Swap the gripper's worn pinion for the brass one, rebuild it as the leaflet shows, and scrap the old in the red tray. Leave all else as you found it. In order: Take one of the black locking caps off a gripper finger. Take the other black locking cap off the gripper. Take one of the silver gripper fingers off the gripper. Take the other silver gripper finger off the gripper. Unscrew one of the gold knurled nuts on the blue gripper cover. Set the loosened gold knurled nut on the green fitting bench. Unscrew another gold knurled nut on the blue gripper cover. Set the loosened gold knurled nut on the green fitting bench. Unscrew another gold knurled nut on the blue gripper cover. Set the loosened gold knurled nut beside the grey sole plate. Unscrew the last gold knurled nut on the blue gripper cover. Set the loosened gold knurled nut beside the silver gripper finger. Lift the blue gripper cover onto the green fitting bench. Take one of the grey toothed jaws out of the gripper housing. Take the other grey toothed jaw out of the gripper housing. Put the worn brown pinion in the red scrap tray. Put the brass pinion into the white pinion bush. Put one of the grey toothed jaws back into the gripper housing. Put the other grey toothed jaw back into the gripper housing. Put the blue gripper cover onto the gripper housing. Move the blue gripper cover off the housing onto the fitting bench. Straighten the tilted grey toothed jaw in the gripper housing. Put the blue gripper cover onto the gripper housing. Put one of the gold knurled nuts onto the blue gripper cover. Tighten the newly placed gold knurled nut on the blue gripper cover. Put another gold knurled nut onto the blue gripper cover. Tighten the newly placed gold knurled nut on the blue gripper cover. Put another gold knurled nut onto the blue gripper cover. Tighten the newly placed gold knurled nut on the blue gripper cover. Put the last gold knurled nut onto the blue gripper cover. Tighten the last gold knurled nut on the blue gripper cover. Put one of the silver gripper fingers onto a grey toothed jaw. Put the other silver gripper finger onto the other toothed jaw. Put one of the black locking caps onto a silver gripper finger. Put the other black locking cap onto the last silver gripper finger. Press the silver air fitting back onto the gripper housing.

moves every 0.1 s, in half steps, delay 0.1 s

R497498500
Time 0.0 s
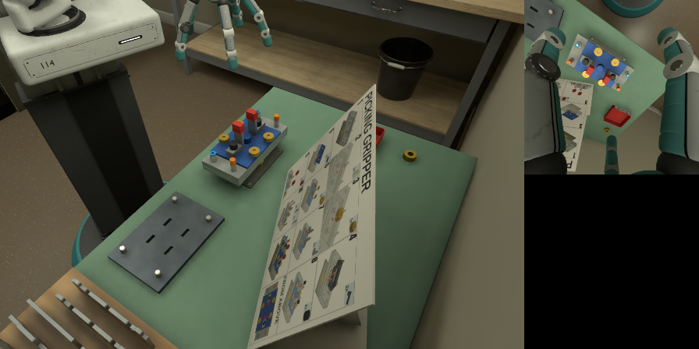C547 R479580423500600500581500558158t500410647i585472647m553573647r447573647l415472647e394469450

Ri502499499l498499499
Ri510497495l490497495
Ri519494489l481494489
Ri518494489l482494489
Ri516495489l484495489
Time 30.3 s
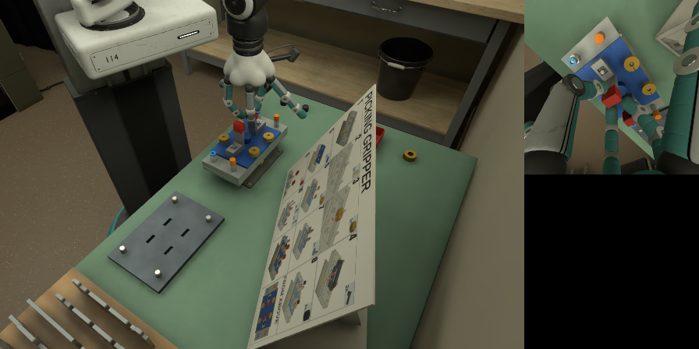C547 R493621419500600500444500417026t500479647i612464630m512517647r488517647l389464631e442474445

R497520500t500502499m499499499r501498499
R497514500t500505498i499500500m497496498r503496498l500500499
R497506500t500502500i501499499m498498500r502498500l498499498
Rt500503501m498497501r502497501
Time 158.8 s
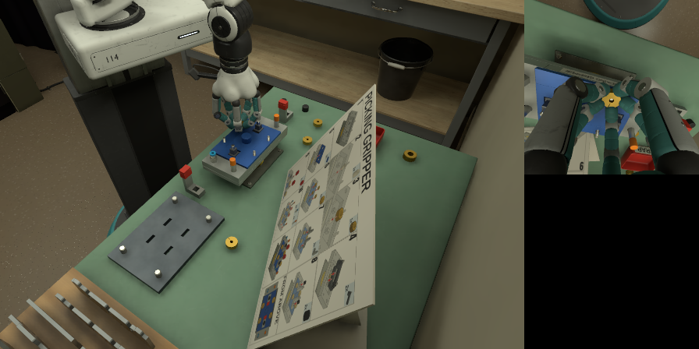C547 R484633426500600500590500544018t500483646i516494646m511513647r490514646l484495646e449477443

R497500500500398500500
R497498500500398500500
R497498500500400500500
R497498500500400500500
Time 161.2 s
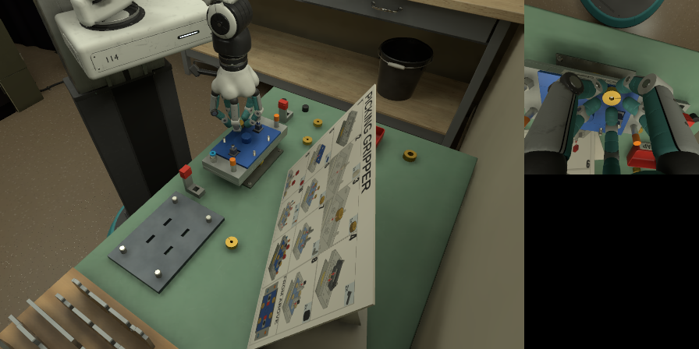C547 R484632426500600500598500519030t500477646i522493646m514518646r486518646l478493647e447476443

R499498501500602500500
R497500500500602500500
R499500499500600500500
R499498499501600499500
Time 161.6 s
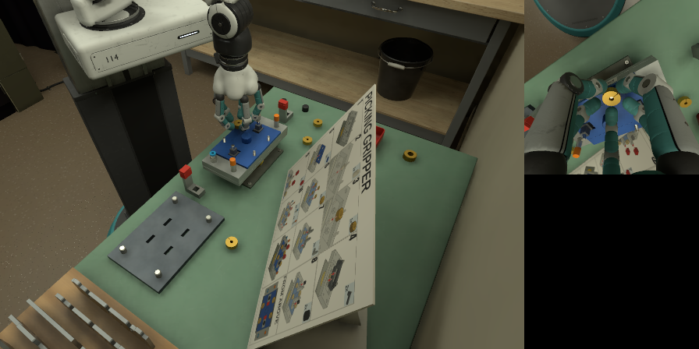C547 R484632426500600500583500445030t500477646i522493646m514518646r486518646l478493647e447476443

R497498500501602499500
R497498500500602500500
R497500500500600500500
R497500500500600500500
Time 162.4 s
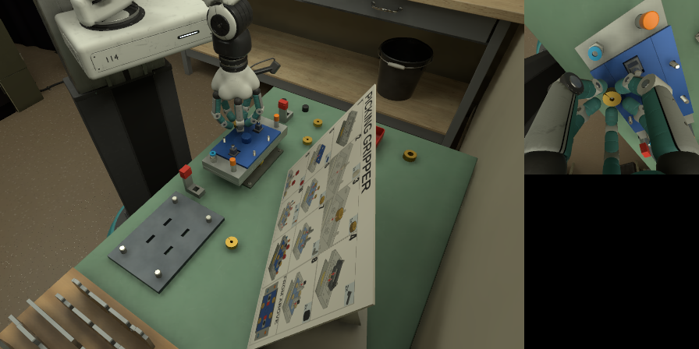C547 R484632426500600500454500411030t500477646i521492646m514518646r486518646l478493647e448476443

R497502500500580500500t500504500i496502500m497497500r503496500l505501500
R497500500500556500500t500504500
R497498500500526500500t500504500i496502500m497496500r503496500l505501500
Rt500504500i501500500m497496500r503496500l505502500
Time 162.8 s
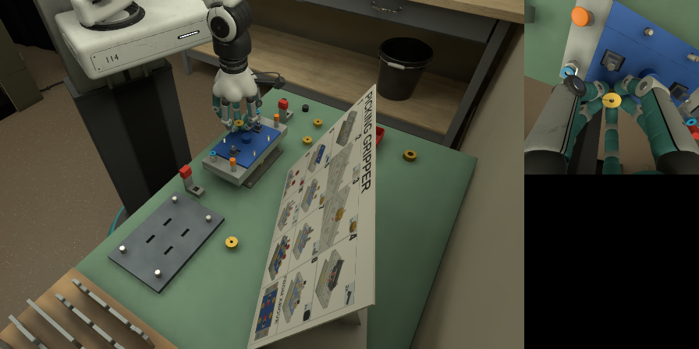C547 R484633426500600500412500453023t500480646i519494647m512516646r489516647l481494647e449477442

Rt500501500i499501500m500499500r500499500l501500500
Rt500506497i490503495m495493495r505492495l509503495
R500500500499484499500t500511493i483506490m491488490r509487490l515505490
R500500500499454499500i483506490m490487490r510486490l516505490
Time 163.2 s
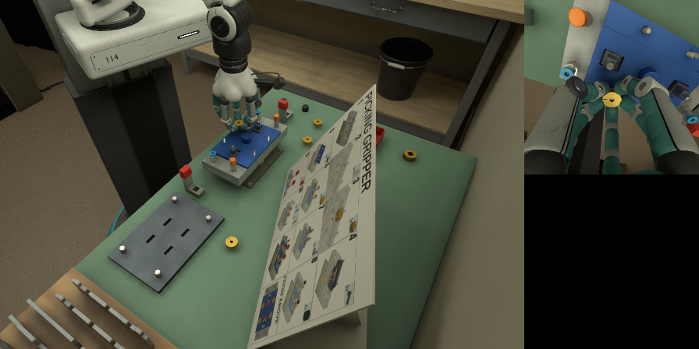C547 R484633426500600500411500455021t500481647i519494647m511515647r489515647l483494647e448477443

R497498500500428500500m491487492
R497498500500412500500t500510494i484505491m492486491l516506490
R499498499500402500500t500512493i481506489m490484489r512484488l518508488
R497496500500398500500t500514492i479506487m489482487r513482486l520509486
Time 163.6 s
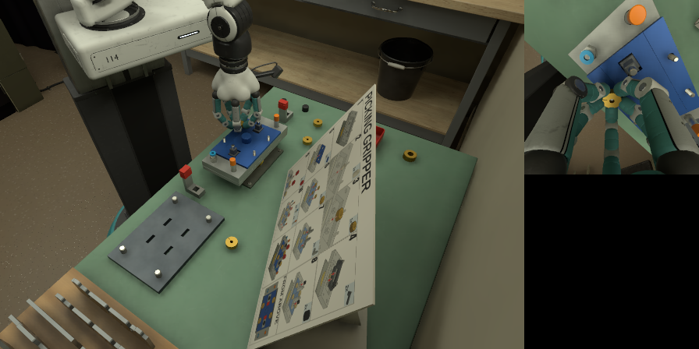C547 R484633426500600500451500413019t500483646i517494646m510515646r490514646l484494646e449477443

R497498500501400499500
R499498499501400499500
R500496500500398500500i479507487l520508487
R499496501500398500500
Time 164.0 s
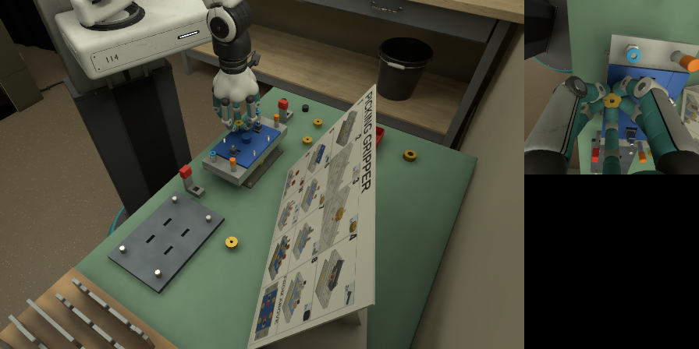C547 R484633426500600500527500404018t500483646i517494646m510514645r490514646l484494646e449477442

R499496501500398500500
R499496501500398500500
R499496501500400500500
R499496501500400500500
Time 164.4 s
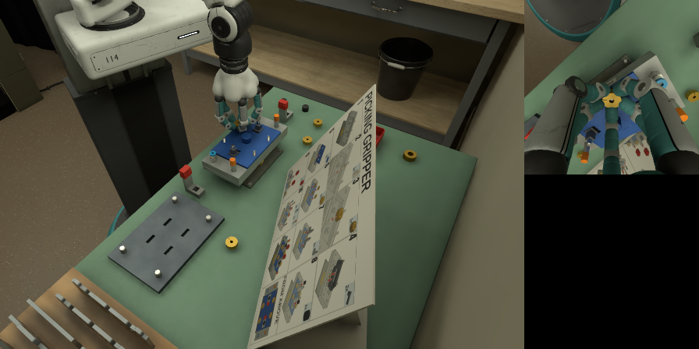C547 R484633426499600500587501451018t500483646i517494646m510514645r490514646l484494646e449477443

R499496501501398499500
R497496500501398499500i480508487m490482488l520510487
R497496500500400500500
R499496501500400500500
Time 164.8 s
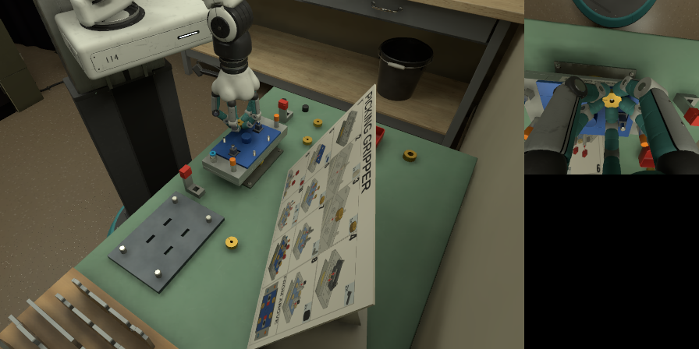C547 R484633426500600500597500526018t500483646i517494646m510514645r490514646l484494646e449477442

R499496501500398500500
R497496500499398499500
R497496500500398500500
R497496500500400500500
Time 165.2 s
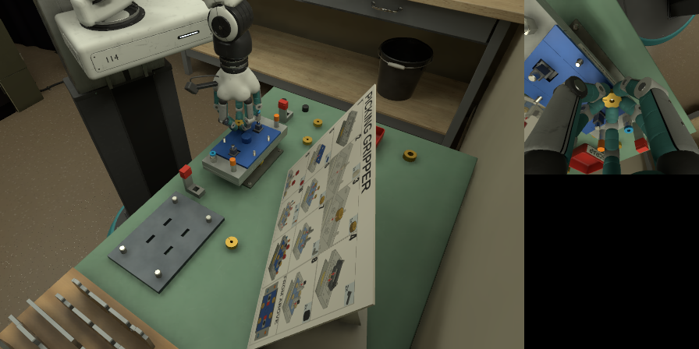C547 R484633426500600500550500587018t500483646i517494646m510514646r490514646l484495646e449477443

R497496500500400500500
R496496502500398500500
R497496500501398499500
R497496500501406499500t500507496i489504494m494490494r506490494l511505494
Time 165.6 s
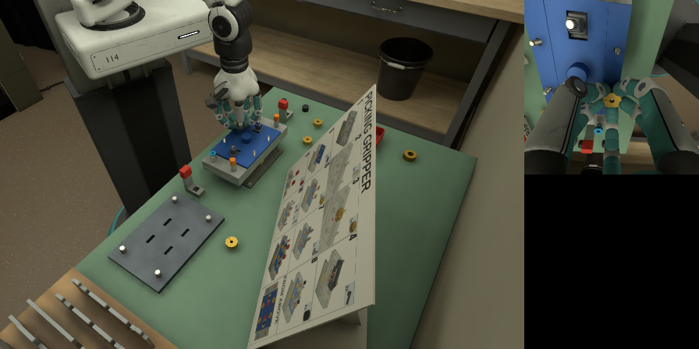C547 R484633426500600500475500597018t500483646i517494646m510514646r490514646l484495646e449477443

R497496500500420500500t500499500i499500500m500499500r500499500l501500500
R497496500500444500500i501500500m500501500r500501500l499500500
R497496500500474500500m501500500r500501500
R497496500499510499500t500500499i500500499m501500499l499500499
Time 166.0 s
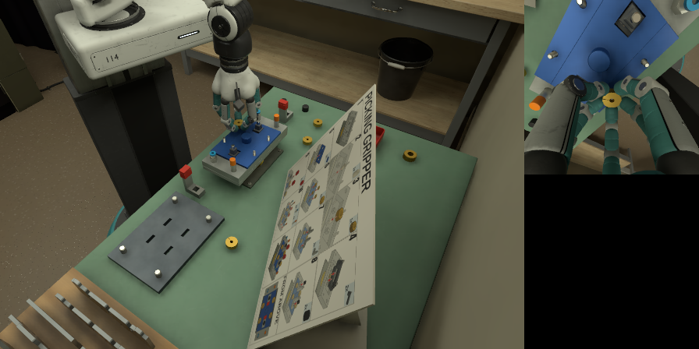C547 R484633426500600500430500571022t500481646i519494647m511516646r489516647l482494647e448477443

R497494500500544500500t500499499i501499499m501500499r500501499
R497492500500572500500t500497499i502499499m502502499r499502499l498500499
R497494500500590500500t500497500i502499500m501502500
R497496500500598500500t500499500
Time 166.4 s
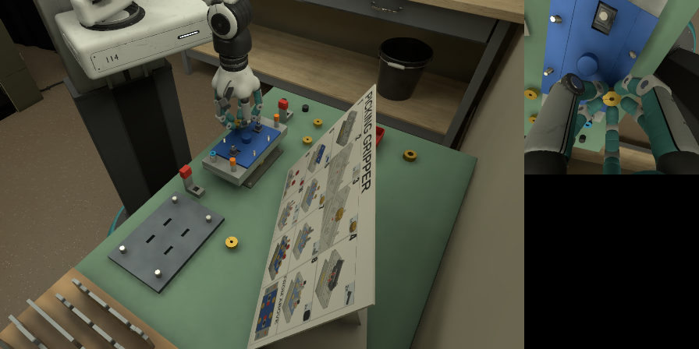C547 R484632426500600500463500593025t500479645i520493646m512517645r489517646l481494646e447476443

R497498500500602500500t500499501r498501501l498499501
R499498501500602500500t500499501i501500501m501501501l498499501
R499498501500600500500i502500501
R497498500500600500500r499501500
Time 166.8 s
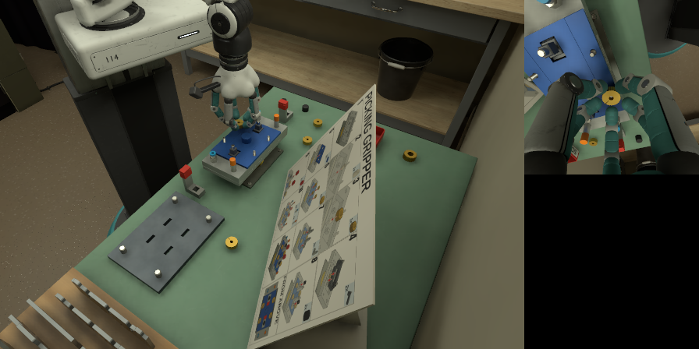C547 R484632426500600500539500592029t500478646i521492646m513518646r487518647l479493646e447476443

R497500500500602500500l499500500
R499500499500602500500t500499500m500501500
R499498499500600500500
R497498500500600500500
